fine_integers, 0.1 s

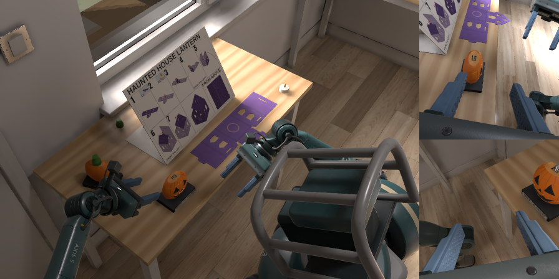R 402 -66 148, -1 82 -57, 100 1 0, 70. L 475 167 220, 21 -79 -58, -97 -25 0, 58. Base. Camera -119 363 1139, 54 -36 -76, -55 -84 1
40224,-6618,14784,-16398,-16441,-8478,6974,47523,16714,22020,18870,-14576,9778,5832,0,0,0

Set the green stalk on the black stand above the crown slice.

40292,-6681,14743,-16388,-16427,-8472,6974,47565,16575,21950,18863,-14580,9782,5832,2841,-2275,-250
